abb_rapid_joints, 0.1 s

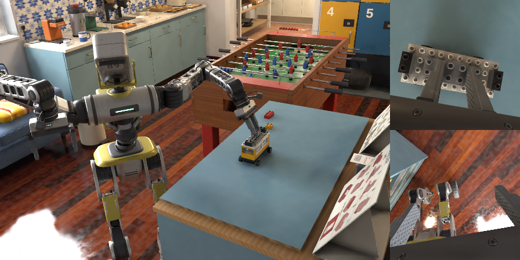R joints -20 133 40 103 -48 92 -144, 377 -273 1142, 0 0 -100, 0 -100 0, 110. L joints 85 135 -82 132 -102 67 38, 222 539 970, 38 28 -88, 60 -80 0, 30. Torso joints 376. Base. Camera 1565 -187 1743, -85 28 -45, 34 94 -5
T_ROB_R: MoveAbsJ [-19.6,133.2,40.2,102.6,-48.0,92.4,-143.8], vmax, fine, tool0;
T_ROB_R: g_MoveTo 110.0;
T_ROB_L: MoveAbsJ [84.9,134.9,-82.4,132.1,-101.5,67.2,37.8], vmax, fine, tool0;
T_ROB_L: g_MoveTo 30.5;
Set_torso [375.5];
Set_base [0.0,0.0,0.0];

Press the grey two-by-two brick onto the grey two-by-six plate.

T_ROB_L: MoveAbsJ [84.8,134.9,-83.5,132.2,-102.4,66.3,38.1], vmax, fine, tool0;
T_ROB_L: g_MoveTo 0.5;
Set_base [-0.1,0.0,0.0];
